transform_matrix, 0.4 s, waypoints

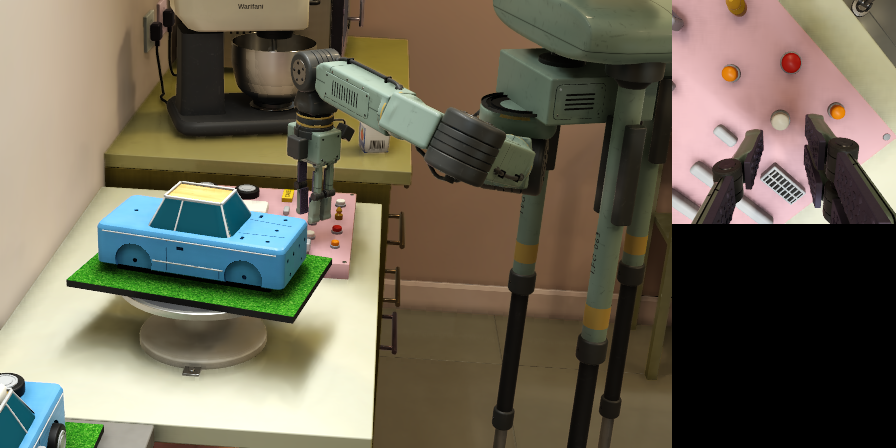R 568 -75 939, 1 0 -100, -42 91 0, 33. Base. Camera 1088 1668 1662, -29 -88 -38, -96 29 5
matrix: -0.906 -0.424 0.006 0.568 -0.424 0.906 0.003 -0.075 -0.006 0.001 -1.000 0.939; gripper: 0.033
base: 0.000 0.000 0.000

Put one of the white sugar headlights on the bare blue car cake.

matrix: -0.907 -0.422 0.007 0.567 -0.422 0.907 0.000 -0.080 -0.006 -0.003 -1.000 0.901
